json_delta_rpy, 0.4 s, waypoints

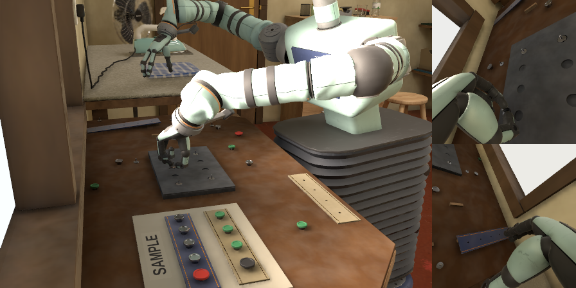R 521 -296 164, 0 0 -100, 91 42 0, 81, tips 13 -10 103, 18 89 104, 3 90 105. L 648 177 43, 0 0 -100, -50 87 0, 2, tips 15 -28 90, 16 -49 92, 5 -37 54. Base. Camera 927 990 406, -40 -85 -34, -91 42 0

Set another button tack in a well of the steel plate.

{"right": {"position": {"x": 0.0, "y": 0.1, "z": 0.0}, "thumb": {"thumb_x": -0.1, "thumb_y": 0.0, "thumb_z": 0.0}}, "left": {"position": {"x": -3.7, "y": -2.0, "z": -18.9}, "grip": 0.00, "thumb": {"thumb_x": 0.0, "thumb_y": -3.2, "thumb_z": -1.5}, "index": {"index_x": 0.1, "index_y": 3.1, "index_z": -2.0}, "middle": {"middle_x": 0.0, "middle_y": 0.4, "middle_z": 0.2}}, "base": {"forward": -0.1, "left": 0.1, "turn_left": 0.0}}
